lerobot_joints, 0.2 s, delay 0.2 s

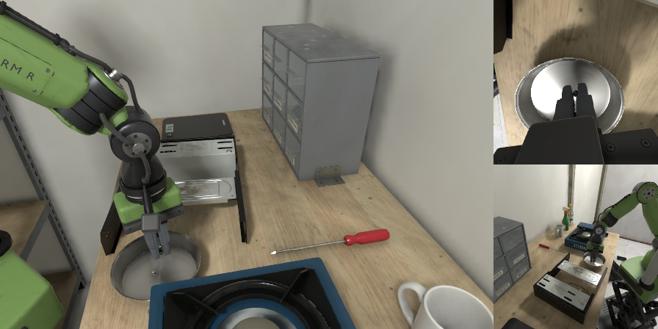R joints -54 32 12 113 7 35 -95, 200 330 908, 0 0 -100, 43 90 0, 8. Torso joints 192. Camera 563 84 1335, -48 69 -54, 83 56 -2
{"j1.pos": -53.6, "j2.pos": 32.1, "j3.pos": 11.9, "j4.pos": 113.5, "j5.pos": 7.4, "j6.pos": 34.6, "j7.pos": -94.7, "grip.pos": 8, "t1.pos": 192.2}

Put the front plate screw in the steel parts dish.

{"j1.pos": -53.7, "j2.pos": 34.2, "j3.pos": 11.7, "j4.pos": 114.3, "j5.pos": 7.5, "j6.pos": 31.6, "j7.pos": -94.8, "grip.pos": 0, "t1.pos": 192.2}
